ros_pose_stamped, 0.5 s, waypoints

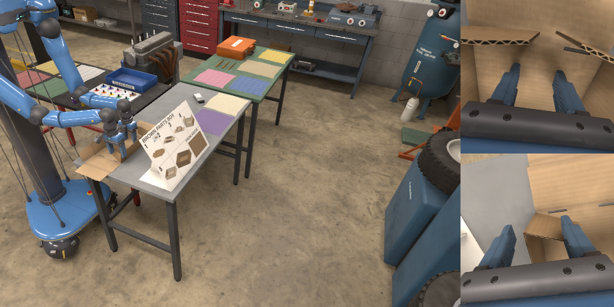R 584 22 74, 6 1 -100, -100 -3 -6, 69. L 501 211 15, 0 1 -100, 100 3 0, 50. Base. Camera 1580 -881 1093, -29 72 -62, 91 42 6
right_pose: {position: {x: 0.5842, y: 0.0215, z: 0.0744}, orientation: {x: -0.719, y: 0.694, z: -0.019, w: 0.024}}
right_gripper: {position: 0.0689}
left_pose: {position: {x: 0.5013, y: 0.2106, z: 0.0149}, orientation: {x: -0.696, y: -0.718, z: -0.002, w: 0.002}}
left_gripper: {position: 0.0504}
base: {forward: 0.0000, left: 0.0000, turn_left: 0.000}

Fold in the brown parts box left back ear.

right_pose: {position: {x: 0.5391, y: -0.0053, z: 0.1027}, orientation: {x: -0.718, y: 0.693, z: -0.045, w: 0.049}}
right_gripper: {position: 0.0477}
left_pose: {position: {x: 0.5014, y: 0.2105, z: 0.0076}, orientation: {x: -0.696, y: -0.718, z: -0.003, w: 0.002}}
base: {forward: 0.0001, left: 0.0001, turn_left: 0.000}
